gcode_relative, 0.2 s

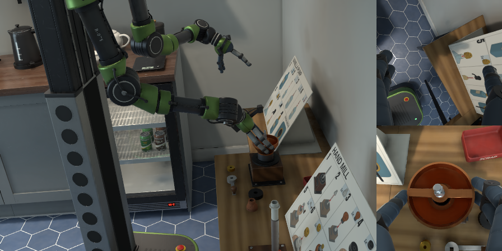R 560 23 144, 59 18 -78, 28 -96 0, 88, tips 0 -52 145, 12 53 147, -12 53 147. L 393 570 228, 38 18 -91, 88 -37 30, 126, tips 0 75 145, 12 -74 147, -12 -74 147. Base. Camera 670 -1432 974, -23 86 -45, 97 20 -10

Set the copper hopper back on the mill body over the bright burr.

T1 G91 G1 X0.3 Y-0.1 Z5.8 A0.0 B0.0 C0.0 S92.3
T1 M100 (thumb) 0.0 -2.8 -0.1
T1 M100 (index) 0.0 3.6 -0.3
T1 M100 (middle) 0.0 3.2 -0.3
